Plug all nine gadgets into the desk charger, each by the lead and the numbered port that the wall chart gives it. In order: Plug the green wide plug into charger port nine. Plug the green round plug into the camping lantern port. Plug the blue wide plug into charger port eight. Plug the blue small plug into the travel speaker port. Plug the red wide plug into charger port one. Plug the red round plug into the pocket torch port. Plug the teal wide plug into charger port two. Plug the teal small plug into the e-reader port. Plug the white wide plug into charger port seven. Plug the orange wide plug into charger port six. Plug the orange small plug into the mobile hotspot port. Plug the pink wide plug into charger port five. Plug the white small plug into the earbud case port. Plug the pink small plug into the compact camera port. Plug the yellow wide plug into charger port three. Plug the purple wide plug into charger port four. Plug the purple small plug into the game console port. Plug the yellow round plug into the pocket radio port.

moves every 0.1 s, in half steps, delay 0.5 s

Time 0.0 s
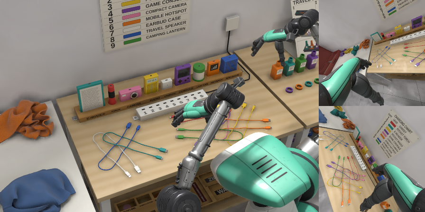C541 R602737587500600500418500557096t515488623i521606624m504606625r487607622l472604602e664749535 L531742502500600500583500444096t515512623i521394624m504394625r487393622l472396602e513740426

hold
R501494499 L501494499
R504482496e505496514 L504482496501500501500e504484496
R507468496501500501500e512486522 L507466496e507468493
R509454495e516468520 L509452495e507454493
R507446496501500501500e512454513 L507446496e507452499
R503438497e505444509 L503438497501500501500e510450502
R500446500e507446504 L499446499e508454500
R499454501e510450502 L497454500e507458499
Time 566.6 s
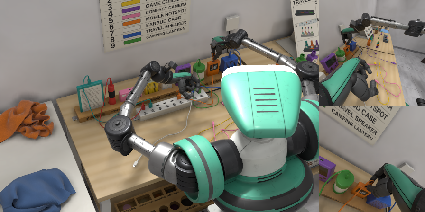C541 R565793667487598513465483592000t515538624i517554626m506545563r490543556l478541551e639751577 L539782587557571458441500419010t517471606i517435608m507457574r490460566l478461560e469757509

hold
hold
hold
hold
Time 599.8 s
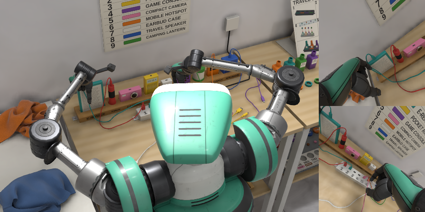C541 R520779596500600500460500592012t515528624i515566625m507543574r490540566l479539560e611734546 L430782589500600500540500408052t515498626i514406626m507457574r490460566l478461559e415736483

R499498496499498501500 L507502493500498500500t500489502i500512502
R496496493496492504500 L516506482500494500500t500485501
R494492484491484508500 L530514464500486500500t500487498i500513496
R491488476485476511500 L544522445500480500500t500491494i500510491
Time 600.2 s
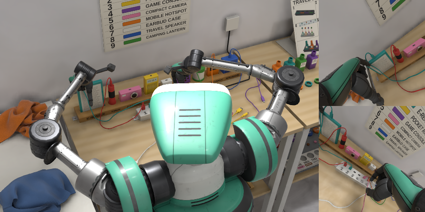C541 R520779596500600500460500592012t515528624i515566625m507543574r490540566l479539560e611734546 L430782589500600500540500408072t515512623i515395624m507457574r490460566l478461559e415736483

R487484468481466515500 L562532426500474500500t499491488i500511485
R483482464477460519500 L574538412499468499500t500490485i501511487e491494484
R479482460475458520500 L581542405499464499500t501490488i502511492
R479482460474456522500 L583542404497462500500t501487494i501510497
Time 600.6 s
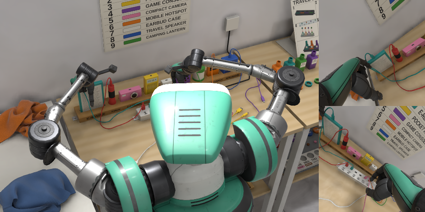C541 R519779595498600498457501590012t515528624i515566625m507543574r490540566l479539560e612734546 L432783587500600501543500410053t516499625i515407626m507457574r490460566l478461559e415736482

R480480458474456522500 L584546403497464500500t501490498
R479480460474456522500 L583546404497464500500t500496499i500504499e520508530
R477480458474456522500 L581550405497466500500i500502500e523514536
R477482458474456522500 L581554408497468500500e531522545
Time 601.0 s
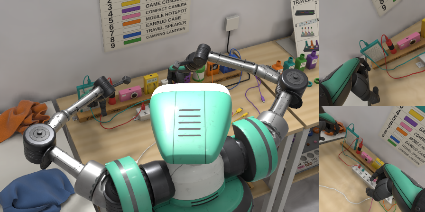C541 R516776588490598483436507577012t515528624i515566625m507543574r490540566l479539560e615736545 L445790571500600501560501420031t516486610i516423609m507457574r490460566l478461559e412736478

R479484462475458520500 L575558416497472500500t501498500e534532548
R480484467478464518500 L566554430499478499500t500499500i500503499e541516547
R485490473483472514500 L551546447499484499500t500498500i500500499e537504540
R489492480488480508500 L535532462497488500500t500499500i500499500e526502528
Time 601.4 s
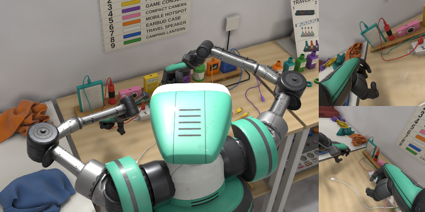C541 R511772579484591462415507552012t515528624i515566625m507543574r490540566l479539560e614739546 L461799552500600501578501438017t517476607i517431608m507457574r490460566l478461559e414738481

R495496488493488504500 L519518477
L509506492
hold
L500500500
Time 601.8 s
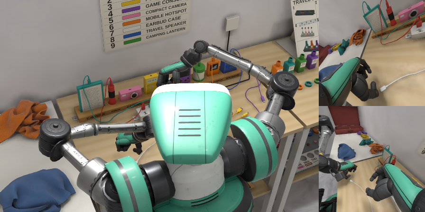C541 R507768571486582444404502527012t515528624i515566625m507543574r490540566l479539560e609742549 L475810536500600501588500452015t517475606i517433607m507457574r490460566l478461559e420742490

hold
hold
L500506500
L500516500
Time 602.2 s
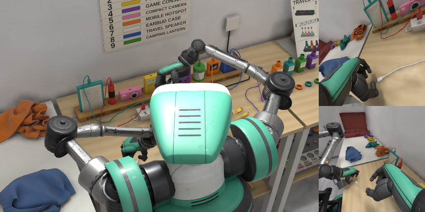C541 R506767569488579440402500519012t515528624i515566625m507543574r490540566l479539560e606743551 L479813532500600500590500456015t517474606i517432608m507457574r490460566l478461559e424743494

L500528500
L499536501
L499540501
L500538500
L500534500
L500524500e504506504
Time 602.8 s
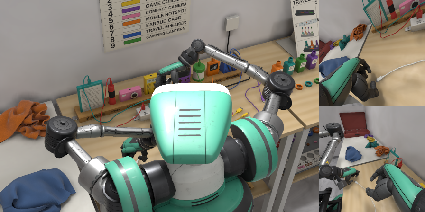C541 R506767569488579440402500520012t515528624i515566625m507543574r490540566l479539560e606743551 L479815532500600500590500456015t517474606i517432608m507457574r490460566l478461559e424743494

L500516500
L500510500
hold
hold
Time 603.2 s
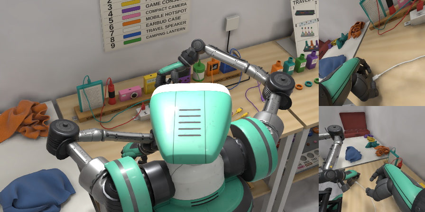C541 R506767569488579440402500520012t515528624i515566625m507543574r490540566l479539560e606743551 L479823532500600500590500456015t517474606i517432608m507457574r490460566l478461559e425748495

hold
L501502499t501497500i500502501
L501500499t501495500i501504501
hold
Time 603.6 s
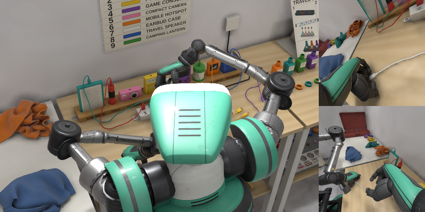C541 R506767569488579440402500520012t515528624i515566625m507543574r490540566l479539560e606743551 L478826533500600500590500456015t517474606i517432607m507457574r490460566l478461559e426749495

L500500497500500500500i500504500
Lt500498500i500505500
hold
L500500500t500498500i501504500
Lt500497500i501504500
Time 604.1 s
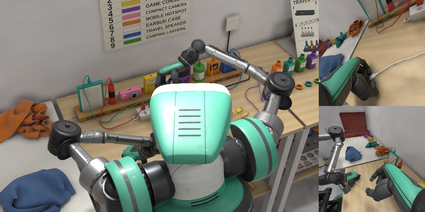C541 R506767569488579440402500520012t515528624i515566625m507543574r490540566l479539560e606743551 L479826533500600500590500456010t518471606i518435607m507457574r490460566l478461559e426749495

Lt500497500i500504501
Lt500501500i499500500
Lt500499498i500502498m500500499r500500499
L500498500t501495497i501505497m500500497r500500497l501500497
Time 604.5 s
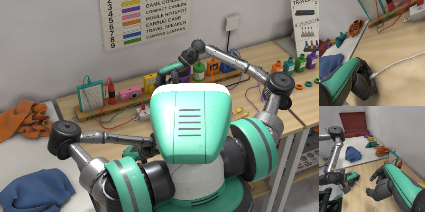C541 R506767569488579440402500520012t515528624i515566625m507543574r490540566l479539560e606743551 L478826532500600501590500456005t518468606i518440607m507457574r490460566l478461559e426749495

L500492500t501491496i501507496
L500480500m500500497r500500497
L500466500t501491496i502509496m500500497r500500497l501499498
R497496494 L500450503502500496500m500500497l501499498
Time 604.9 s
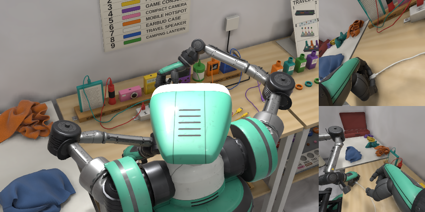C541 R506767569488579440402500520012t515528624i515566625m507543574r490540566l479539560e606743551 L479826533500600501590500456003t517467607i518442608m507457574r490460566l478461559e426749495

R495492491 L501440504500502492500m500500497r500500497l500500498
R491486484 L503438509501504480500m500500497l500500498e470468468
R485480478 L502442514501506472500m500500497r500499497l500500498
R481474471 L503452521502510458500
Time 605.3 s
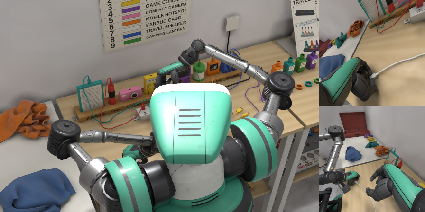C541 R506767569488579440402500520012t515528624i515566625m507543574r490540566l479539560e606743551 L479824532500600500590500456002t518466606i518442607m507456570r490460562l479461556e425748495

R478474471 L505462526502512449500m500499497r500499498l500499498
R478478474 L505466528502514443500
R480486478 L506468530504514442500
R485500484e496492501 L507472529504514442500r500499499l500499499
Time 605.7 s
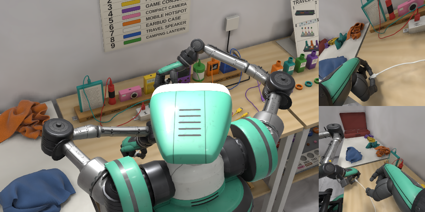C541 R505765567488579440402500520012t515528624i515566625m507543574r490540566l479539560e606743551 L479812534510600501589492455001t518466606i520443608m507456566r490460559l479460554e422743491

R488510492 L509472530502514441500
R489518497 L509472530502514441500
R487522498 L507474531504514439500
R487524498 L507476531504514439500
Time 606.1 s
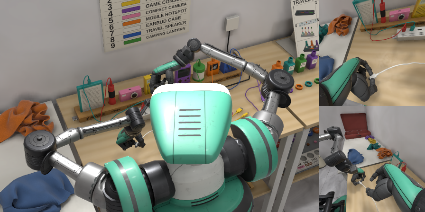C541 R501761561488579440402500520012t515528624i515566625m507543574r490540566l479539560e605741551 L482804539543590499576463447002t518466606i520443608m507455563r490459557l478459551e411743478

R489526500 L510476532502514441500
R490524498 L512476533504512442500e504540499
R492524500 L513476532504512442500e510544507
R492522500 L512478527502512446500
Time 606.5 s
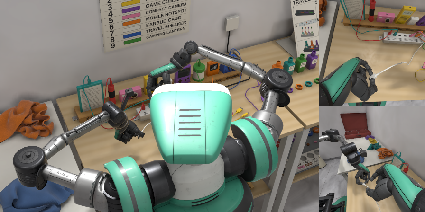C541 R498763559488579440402500520012t515528624i515566625m507543574r490540566l479539560e603740551 L485797545575566494550438440002t518466606i520443608m507455563r490458556l478458551e406749467

R492518500 L510482523502510455500
R493512498 L508488517501508466500
R496508498 L507492510501504477500
L504496504500502489500
